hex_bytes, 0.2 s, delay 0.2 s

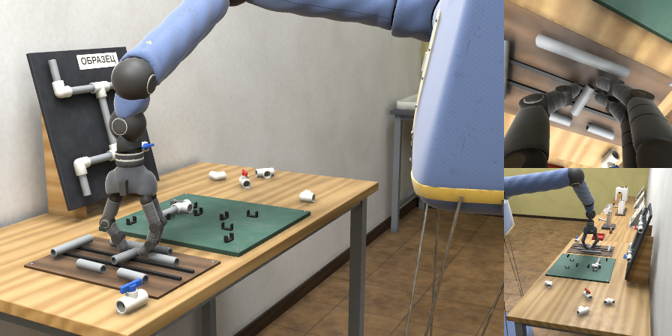R -260 479 1409, 0 100 0, 98 0 -19, 26, tips 0 -25 177, 15 23 178, -15 23 178. Base. Camera 514, 0 22 98, 100 1 0

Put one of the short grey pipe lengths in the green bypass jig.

801802808800800800E648008208008007CF8008007DA800800800800
